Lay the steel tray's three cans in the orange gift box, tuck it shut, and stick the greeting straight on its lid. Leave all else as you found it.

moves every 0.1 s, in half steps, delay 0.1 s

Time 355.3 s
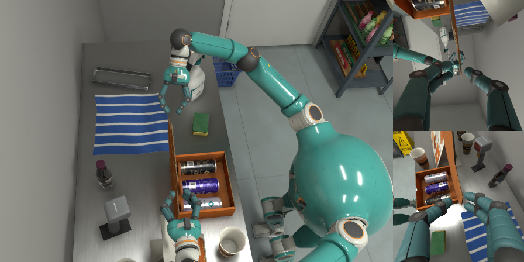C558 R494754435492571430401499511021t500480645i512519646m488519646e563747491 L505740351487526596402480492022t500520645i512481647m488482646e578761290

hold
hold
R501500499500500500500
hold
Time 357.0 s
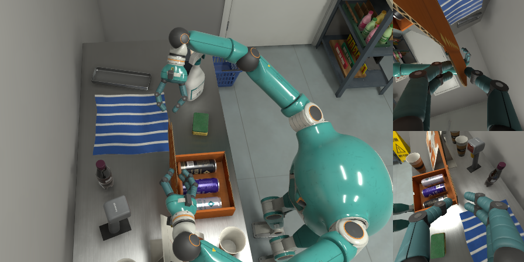C558 R493754435490570429401500514021t500480645i512519646m488519646e564747491 L503741368487526596418444504022t500520645i512481647m488482646e574762296

L504508504492516555500
L509506503493516554500
L513506501493514554500
L516506501493514557500
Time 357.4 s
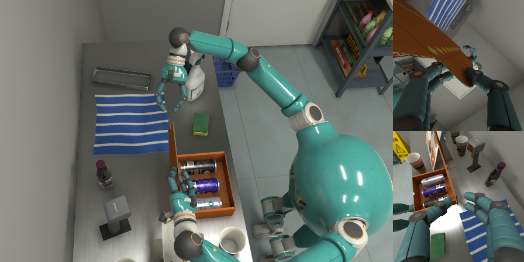C558 R493754435490570429401500514021t500480645i512519646m488519646e564747491 L505742369487526596449416516023t500521645i512480647m488482646e574765294

L517510502493516557500
L517514502493516554500t500498500i500502499
L518520501493514551500t500497500
L520526502494512544500
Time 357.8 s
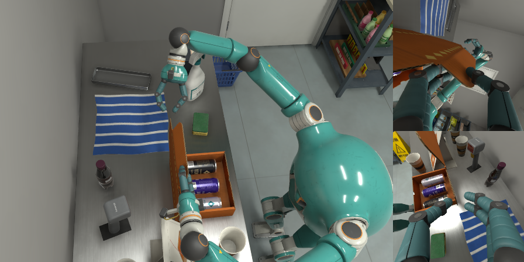C558 R493754435490570429401500514021t500480645i512519646m488519646e564747491 L509744369487525596488404524025t500523646i512481646m488482646e575769290

L521536504495508531500t500495499e515524473
L518550504495506520500t500493498i500501500e519526471
L511558503496504510500t500491498
L501562501t500489498
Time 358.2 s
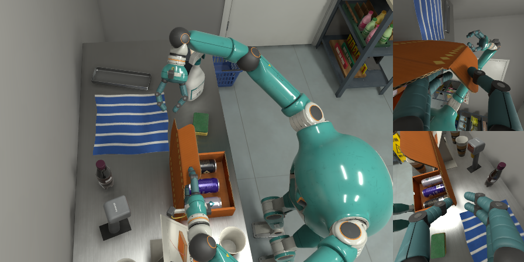C558 R493753435490570429401500514021t500480645i512519646m488519646e564747491 L514751370487525596506404526028t500527647i512483646m488482646e579775284

L497550497t500491497i500501500m500501500
L497532494497500494500t500488496i500503499m500504499
L500498483500498489500t500486495i500505498m500505498
L503474467501496482500t500485495i500505498m500505498
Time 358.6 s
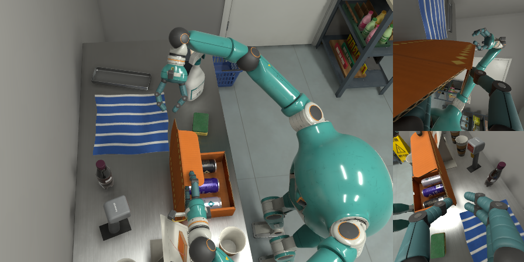C558 R493754436490569429401500514021t500480645i512519646m488519646e564747491 L514756369488525596504404526024t500526646i512485645m488484645e580777283

L504466449501494482500m500504499
L504470435498496487500t500491497i500502500
L500478434490502502500t500501501i500494502m500494502
L495484441482510522500
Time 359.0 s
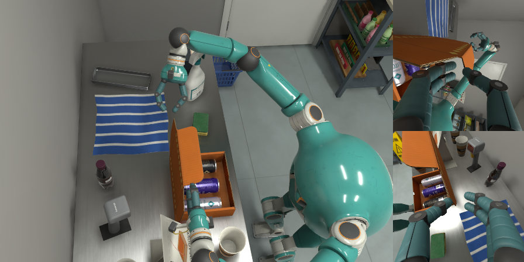C558 R493754435490570429401500514021t500480645i512519646m488519646e564747491 L515749356487529595498404529011t500515643i512487645m488487645e582772280

L490492452471518542500i500494502
L488496461465522555500
L486498468462524561500
L485502472464528562500
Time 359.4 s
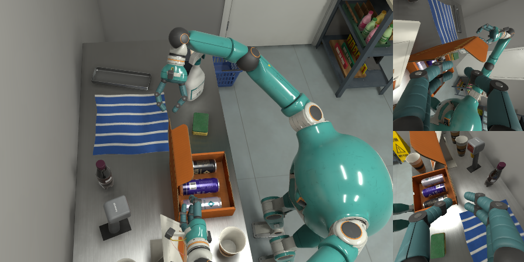C558 R493754435490570429401500514021t500480645i512519646m488519646e564747491 L512749347487546588538421548021t500519645i512481647m488481646e580765285

L485504475464530562500
L484506479462530561500
L485508483462530561500
L485512486462530558500
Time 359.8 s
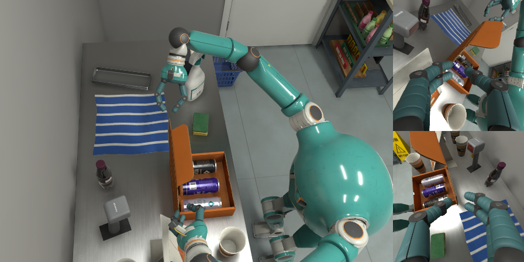C558 R493754435490570429401500514021t500480645i512519646m488519646e564747491 L509750342480562576577462551021t500520645i512481647m488481646e578761289

L487512490466528550500
L489512495473524540500
L493508496484514526500
L497504497492506512500
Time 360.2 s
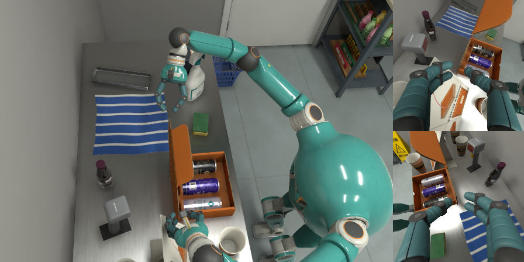C558 R493754435490570429401500514021t500480645i512519646m488519646e564747491 L506753340472569566591498541021t500520645i512481647m488481646e579760289

hold
hold
R501508496t500504500i500497500m500497500 L499508504t500497500i500504500m500504500
R501516490t500505500i500496500m500496500 L499516510500502500500t500496500i500505500
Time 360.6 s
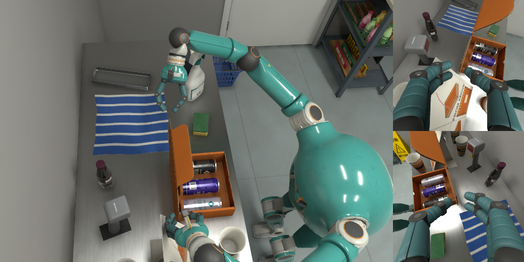C558 R493754435490570429401500514020t500481645i512518646m488518646e564747492 L506753340471570566592500540020t500519645i512482647m488482646e579760288

R502526480t500505500i500496500m500496500 L499528518t500496500i500505500m500505500
R503536470t500505500i500496500m500496500 L498536528501502501500t500496500i500505500m500505500
R505538466t500505500i500496500m500496500 L497538533t500496500i500505500m500505500e498518493
R505536466t500505500i500496500m500496500 L497534533t500496500i500505500m500505500
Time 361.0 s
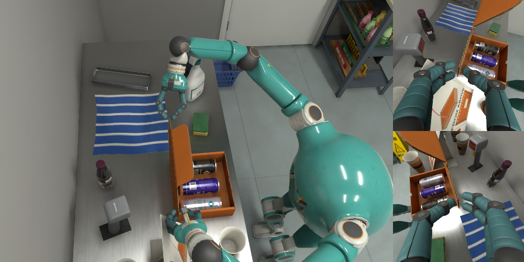C558 R493761429490570429401500514009t500487645i512513646m488513646e564750494 L505761346472570566592500539009t500514645i512488647m488488647e579764287

R504524476499502499500t500505500i500496500m500496500 L499524524t500496500i500506500m500505500
R502514486t500505500i500496500m500496500 L500514514t500496500i500506500m500505500
R503506494500506500500t500499500i500496500m500501500 L502504507500494500500t500496501i500505500m500501500
R506504497500514500500t500499500i500496500 L507502504500484500500t500496498i500504498m500505498
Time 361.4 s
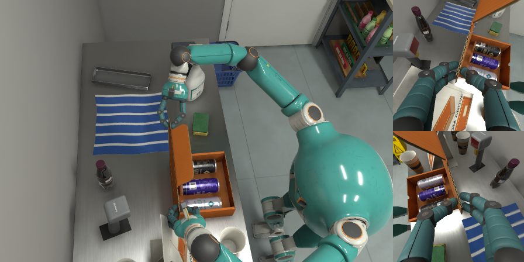C558 R494765426488569429401500516002t500491646i512509646m488512647e565751496 L505764349471570566591500541001t500510646i512494647m488490647e579766286

R514502497500528500500i500495501 L514500505500472500500t500486492i500511493m500514493
R521500498500542500500t500507497i500497498m500494498 L517500508500460500500t500476485i500519489m500523488
R525498496500550500500t500518491i500489494m500485494 L522498512500452500500t500474484i500519489m500525487
R525498494500550500500t500527484i500482489m500477489 L523496513500448500500m500526486
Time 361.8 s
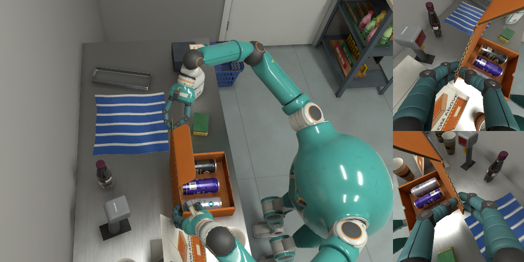C558 R497766425468570436410500544000t500493645i512506646m488513647e573750504 L508765350454570555577500564000t500508644i512496645m488490647e585765280

R525498491499550499500t500527483i500480488m500474487 L523496516501448501500
R525498488499552499500t500525484e529476508 L522494521501448501500
R526498484499552499500e518474498 L521494525501448499500e499464516
R526498478499552499500e500482489 L521494528501448499500
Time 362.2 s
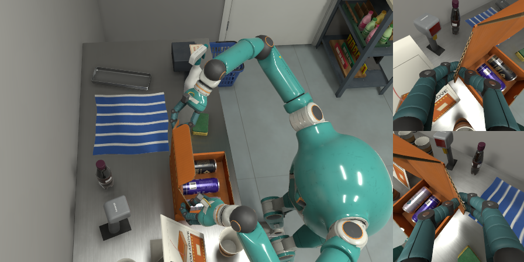C558 R502766423447570452433500574000t500495644i512506646m488512646e579746507 L512765353436570533546500589000t500507644i512496645m488490647e587759280

R525498474500552500500t500524485e484484476 L516494532501450501500
R522500468500548500500e473482464 L514496538501452501500
R520496467499538499500 L511494538500462500500
R515496470499528499500i500478488m500478489 L508496535500472500500
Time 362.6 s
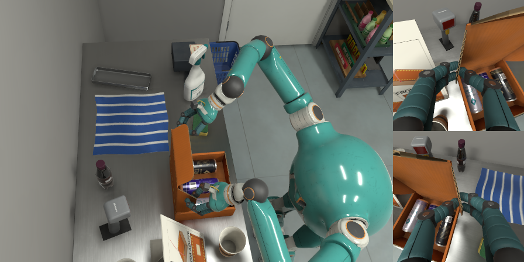C558 R506766418433569473462500593000t500494644i512507646m488509645e575742501 L515765359429570509513500599000t500507644i512494646m488493646e582752289

R511498477500516500500 L506496525500484500500t500476485i500522488m500522488
R507498487500506500500
R504498493i500476487m500481491e491504495 L503496508501500499500
hold
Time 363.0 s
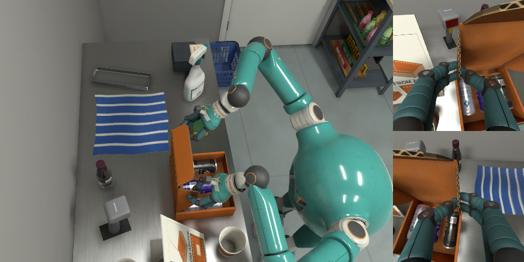C558 R507766416431569478470500595000t500494644i512508646m488508645e573740498 L516765361428570503505500600000t500507644i512493646m488494645e580750293

hold
hold
R504498493t500519489i500481491m500486494 L502496507t500481489i500518491m500515492
R504498490t500507497i500493497m500495498 L502496510t500493497i500507498m500505498
R505498486t500499500i500501500m500501500 L502496516t500501500i500499500m500499500
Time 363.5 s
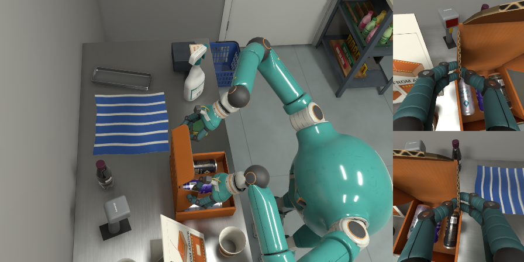C558 R508766416431569478470500596000t500494644i512508646m488508645e572741497 L516765362428570503504500600000t500508644i512493646m488494646e580750293

R507498484t500498500i500501500m500502500 L503496520t500502500i500499500m500498500
R507498481t500497500i500501500m500503500 L503498520t500503499i500498499m500497499
R507500481t500496500i500501499m500503500 L501500520t500504500i500499499m500497500
R504500482t500486500i500509498m500513500 L501500520t500513501i500491498m500486500
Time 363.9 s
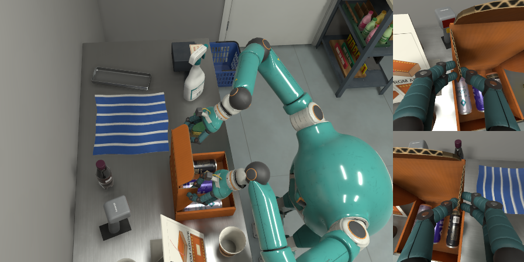C558 R509765413431569478470500595005t500491645i512515648m488512646e571740495 L516765365428570504505500600006t500510644i512485648m488490646e579749296

R504500482t500480501i500516498m500523500 L501500520t500518501i500484498m500478500
R502500480i500515498m500522500 L496500518i500484498m500479500
R501500482i500510498m500511500 L496500518i500489498
R500500483t500496500m500501500 L498500517t500504500
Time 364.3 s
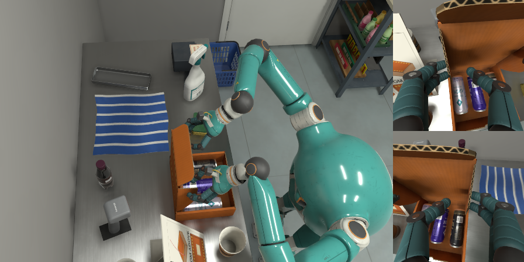C558 R510765409431569478470500595044t500473646i512534646m488533646e570739492 L516765369428570504505500600043t500527645i512466646m488469646e577749299

R501500482i500498499 L498500517i500501499
R501500482i500495500m500496501 L496500518i500505499m500501500
R501500484i500493500m500496500 L496500516i500508500m500503500
R503500489i500491500m500496500 L499498510500502500500i500511500m500504500
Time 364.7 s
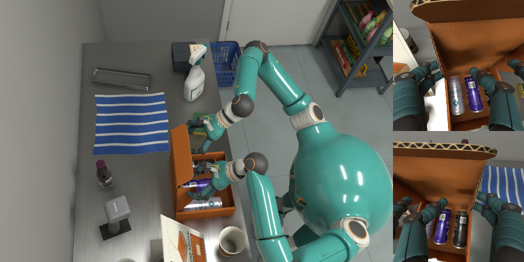C558 R510765406431569478470500595048t500470646i512539646m488533647e568738489 L516765372428570504505500600050t500530645i512460645m488465646e575748302

R504498498500496500500i500489500 L503496503500504500500i500513500m500505500
R512492514500490500500i500487500 L515490490500510500500i500514499
R519484529500484500500i500486499m500499500 L525482477500516500500i500514499
R527474539500478500500i500487499m500499500 L534472466500522500500i500513499
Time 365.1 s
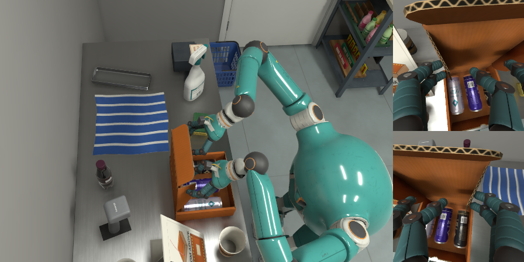C558 R512764407432569475466500594044t500470646i512533647m488530647e571739494 L517764371429570507510500600044t500530645i512467646m488470646e578748298

R530466544503472500500i500489499 L540466463500526500500i500511499
R525466546506470500500 L536464462496530502500
R517472546510468498500i500495499 L527466460490534502500
R500484547518462498500i500501500e522510526 L509474456483542500500i500501500
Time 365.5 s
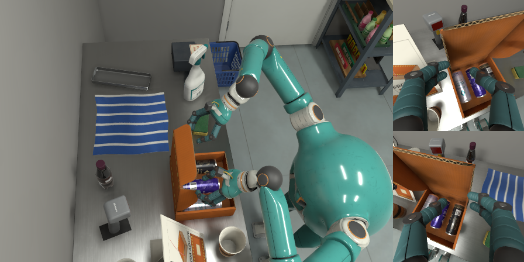C558 R517757416439570463447498585039t500470646i512523646m488529647e578743504 L525757364431569520530502595039t500530645i512477646m488470646e586749286

R482494546525454499500i500506501 L490482452475548501500i500495501
R471502542530450501500i500507501 L477490451469550504500i500493501
R467508538530446501500 L470496453466552504500
R464510529528442499500 L465502459466554504500
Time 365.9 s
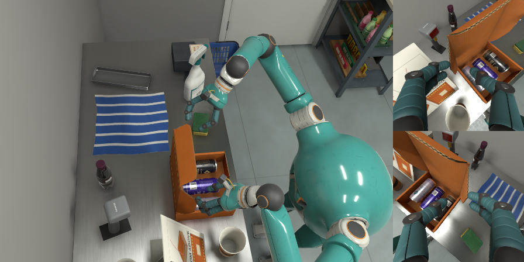C558 R514756426453578458421485560041t500470646i512527647m488529647e577745505 L523753354439573530562520576041t500530645i512474646m488470646e588752282

R460514525526442502500 L459506464468554505500
R455518518524440504500 L452514469469554507500
R452520516521438504500e462502459 L448518476471556508500
R451524508519436507500e459502453 L447524483473554508500
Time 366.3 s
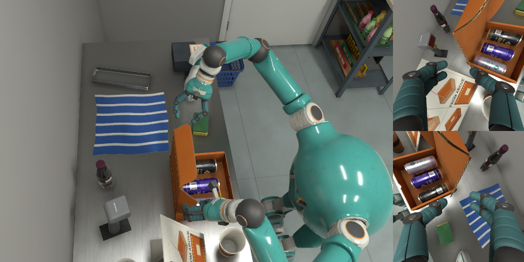C558 R505760431473586456404477515042t500470646i512529647m488529647e570746498 L514755347450579535585537539042t500530645i512472646m488470646e584755285

R450526500516438509500e456506448 L450524489476548508500
R456524494513446510500 L464518494482536508500
R463522493509456508500 L480512498489520506500
R479512494506472505500 L492504500494508503500
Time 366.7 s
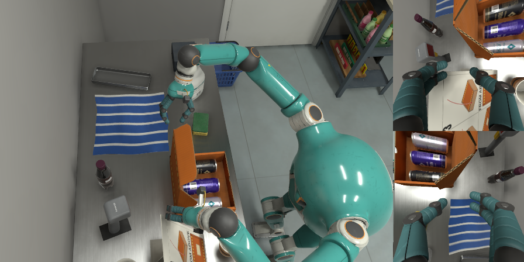C558 R496765431487589457408473471042t500470646i512529647m488529647e561748487 L505759344457582537589545504042t500530645i512472646m488470646e579756290

R491504497504486504500
R497500500
hold
hold
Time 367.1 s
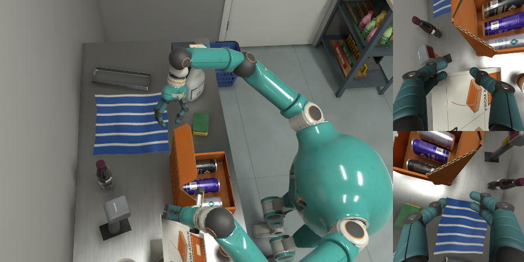C558 R494766430489590457412471462042t500470646i512529647m488529647e559748485 L505759345457583537589545502042t500530645i512472646m488470646e579756290

R503500491 L502502507
R505500483 L506506517
R510502471 L511512532
R514504461499498501500 L514514543501500501500
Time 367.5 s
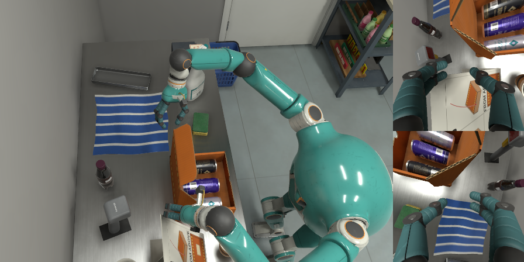C558 R494766428489590458412471462042t500470646i512529647m488529647e559748484 L505760347457583537589545502042t500530645i512472646m488470646e579757290

R517504458 L513514548
R519502460 L514510546
R522502463e504492498 L513506542499500501500
R526502467 L514504538
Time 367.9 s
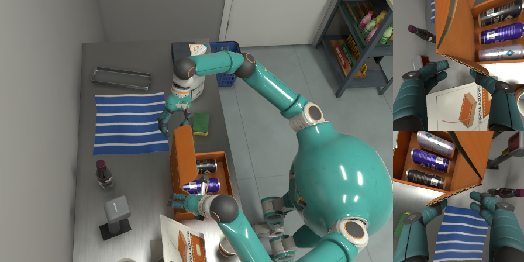C558 R498767419489590457413471461042t500470646i512529647m488529647e559747484 L508763357457582537589546502041t500530645i512472646m488470646e577757292

R533508476499500504500 L523510528500500503500e507496493
R541514486499500507500 L534514519502500507500t500501501e516500477
R552522497499500510500 L547518514500500511500e520510467
R555528503497500511500 L554524513500500511500e523512464
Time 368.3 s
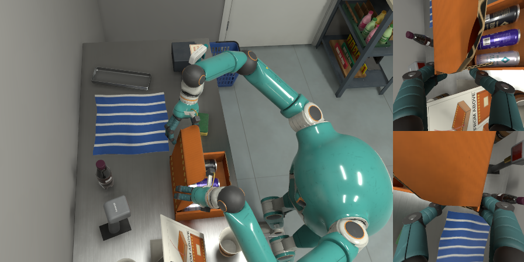C558 R506770414485589457414467461041t500470645i512529647m488529647e563748491 L514765362453581536587549502041t500530645i512472646m488470646e580758288

R554534507497500511500t500499500 L555530511500500511500
R551540507497500511500 L553536508499500513500
R544540506497500511500 L547538506497500511500
R538542506497500511500 L541540506499502510500
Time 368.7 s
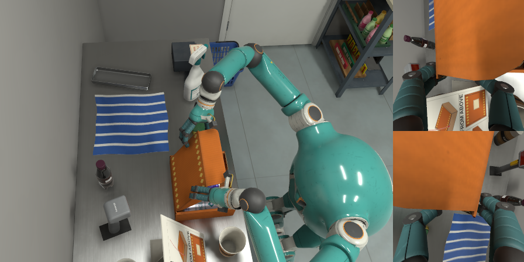C558 R517777416477586455417458462042t500471645i512530647m488529647e570751502 L526773364446576535582558502042t500530646i512472646m488470646e585761281

R533542503499498510500i500499500 L534540505499500510500
R527542503500498508500t500499500 L527538503500500508500
R523540505499500510500i500498500 L523538502500500508500
R520542505499500510500i500497500 L520540502499500510500
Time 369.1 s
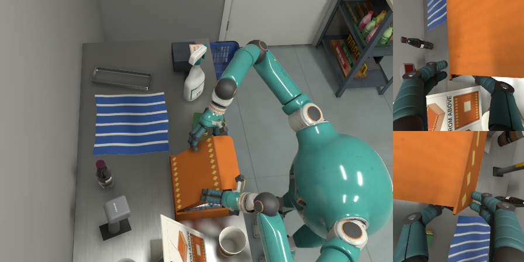C558 R524786417470584454422451462043t500470645i512531647m488529647e576754509 L533782365440572535577563501043t500531646i512472646m488470646e589764276

R513536504500500506500 L516536501499500510500
R509528503500500503500i500496500 L511530500500500506500t500499499
Rt500503500i500497500m500498500 L506518500500500503500
R500508500t500506499i500495499m500495499 L501508501
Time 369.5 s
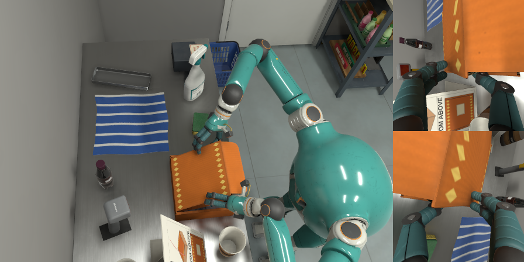C558 R527792417465581453424446462044t500469645i512530647m488530647e578756512 L536789365436569534573568500043t500531646i512472646m488470646e590767274

Ri500496499 L501502501
Lt500499500
hold
Rm500497500
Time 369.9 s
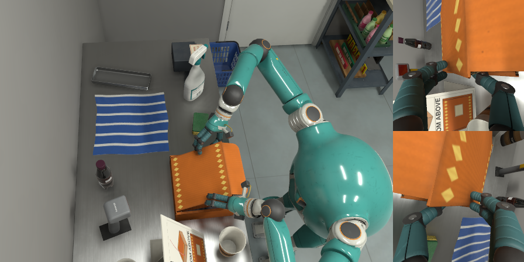C558 R527792417466581453424446462041t500471645i512530646m488529646e578756512 L536790365436569534573568500042t500531645i512472646m488470646e590767274

Rt500502500i500498500 Lt500501500i500497500m500498500
Rt500498500i500501500m500501500 L498498496t500502500
R496504502t500491500i500508500m500508500 L501498490
R494506500t500487500i500512500m500512500 L504496479
R494506500t500487500i500511500m500512500 L509490470t500501500
R494504500t500489500m500507500 L519478468498498493500
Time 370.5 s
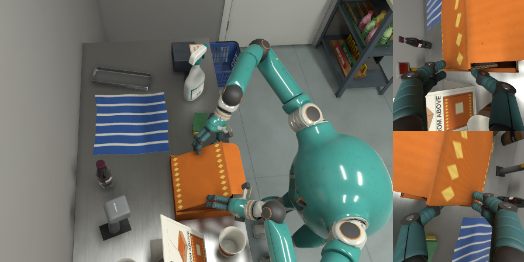C558 R526793418466582453424447462058t500462645i512538646m488537646e578756512 L536789362436569534573568500046t500532645i512469646m488469646e595767271

R494504500i500503500 L529464472500496483500
R494506500t500495500i500501500 L534450485499492463500
R493506502t500498500 L537440499496486444500t500499500e465444546
R493506502t500502500 L537436510494486434500
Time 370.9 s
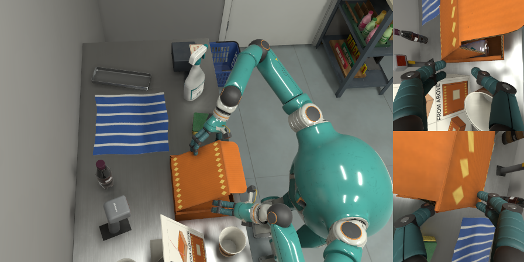C558 R525794418466582454424447462072t500454645i512543646m488542646e577757512 L543780357449580531585552504047t500533645i512469646m488469646e594759274

R494506503t500503500 L534438513494486434500
R496506502t500503500i500499500 L527454509497488448500
R496508499e501494499 L519472507498492468500
R498508496i500498500 L509488503498496484500
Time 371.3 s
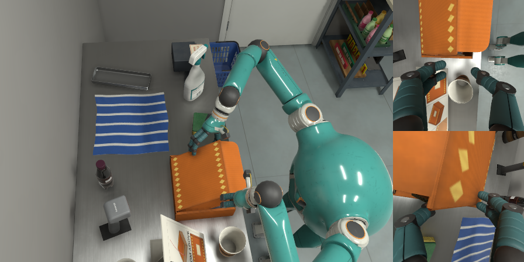C558 R524795418466582453424447462070t500456645i512544646m488543646e577756511 L551768359485595525598513512046t500532645i512469646m488469646e585751286

R500506497
R501506499i500497501m500499501
Rm500498501 L497500500500500500500
Ri500496501
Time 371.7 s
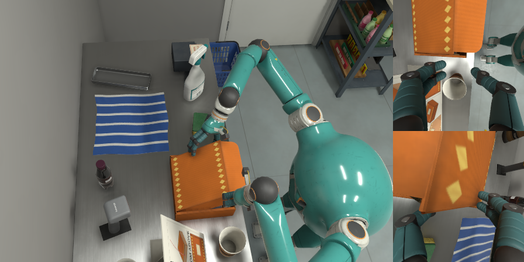C558 R524796418466581453424447463069t500457645i512544646m488543647e578756511 L552768359488596525599509513046t500532645i512469646m488469646e585751287

Rm500498500 L500502500
hold
Ri500496500m500498500
L499500501
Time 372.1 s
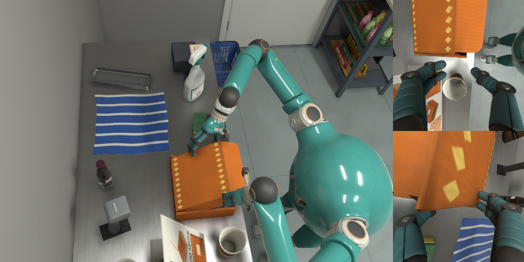C558 R524796418466581453424447463068t500457645i512543647m488542647e578756511 L552768359489596525599509513046t500532645i512469646m488469646e585751287

R500506497t500500501 L496498513500500497500
L492498529501500496500
R499508499500500500500 L489500553501500493500
R500510497m500498499 L485504571500500492500
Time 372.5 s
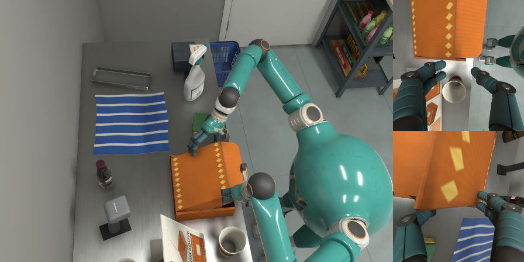C558 R524796418466581453424447463068t500457646i512542647m488542647e577756511 L551767365492596525599505513046t500532645i512469646m488469646e581750292

L485510574501500493500
Rt500499500 L488516565501500496500
L489524550501500496500e481502534
L493528537e488504522
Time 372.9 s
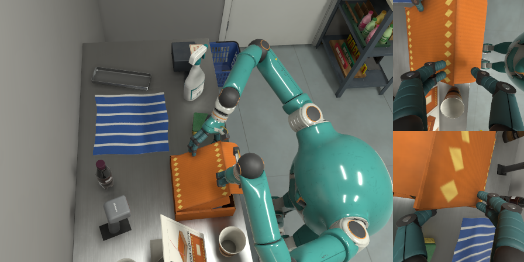C558 R524796418466582453424447463067t500458646i512542647m488542646e577756511 L548771380496597525599501513046t500532645i512469646m488469646e574750304

L494528521500500503500
Rt500498500i500496499 L493530507499500510500
L494524500498500523500
L496520499497500533500
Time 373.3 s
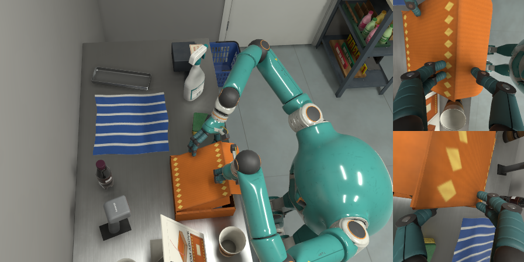C558 R524796418466582453424447463066t500458645i512541646m488541646e577756511 L547777383488596524599509513047t500533645i512469646m488469646e574751303

R499508499i500497500m500500501 L494522497495500537500
R499508499t500497501 L491524497497500535500t500499500
Ri500498500m500501500 L490528499498500528500
Rt500496501i500501500 L490534499498500523500
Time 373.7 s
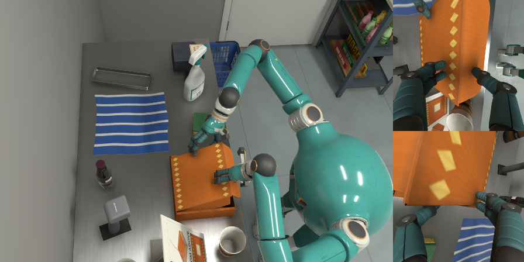C558 R524796418466582454424447462064t500459645i512539646m488542647e577756511 L545781382464591522593534512049t500535646i512469646m488469646e576751299

Rt500495501i500503500 L494538500498500517500t500497500
L500538500498500517500
L503536500498498517500t500496500
Rt500494500 L504536501499498516500t500495499e500506494
